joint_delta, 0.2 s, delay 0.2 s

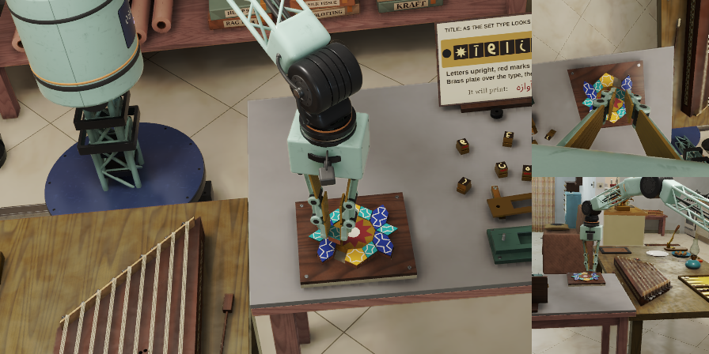R joints 56 64 50 0 67 49, 614 -865 77, -1 2 -100, -97 25 1, 22. Torso joints 149. Camera 600 -1916 1257, -6 71 -70, 99 -2 -11

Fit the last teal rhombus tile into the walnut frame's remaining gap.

R503523457499509528494
